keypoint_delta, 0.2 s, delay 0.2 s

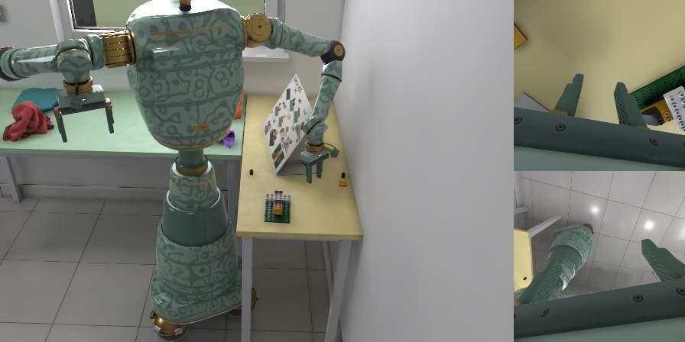R -432 706 1188, 1 100 0, -91 1 -42, 110. L 246 1141 1618, 6 100 -7, -75 0 -67, 44. Base. Camera 1233, 1 57 82, 100 -2 0

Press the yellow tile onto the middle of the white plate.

R500500500 L573518550547499489497498523 B500500500
